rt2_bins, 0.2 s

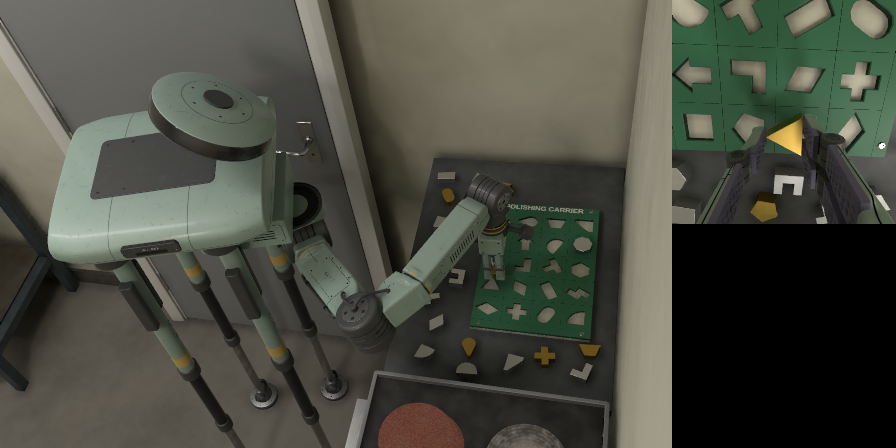R 649 -85 64, 1 0 -100, -23 -97 0, 35. Base. Camera 557 -1157 1578, -14 63 -76, 98 -2 -19

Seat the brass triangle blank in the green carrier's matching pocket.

0 120 120 125 128 128 123 192 128 128 128
